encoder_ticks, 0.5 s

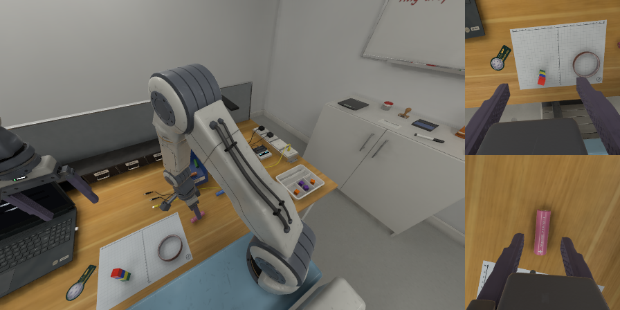R joints -23 36 126 -6 22 107, 586 -67 790, -5 -6 -100, -98 -20 6, 44. L joints 3 0 113 0 67 -3, 599 202 1055, 0 0 -100, 0 -100 0, 80. Torso joints 652. Camera 233 -42 1401, 64 -37 -67, -50 -87 0
1790,2454,3486,1981,2296,3263,44,2083,2052,3334,2048,2807,2013,80,652

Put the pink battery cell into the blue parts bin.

1792,2517,3482,1960,2237,3282,44,2082,2052,3334,2048,2807,2013,80,652
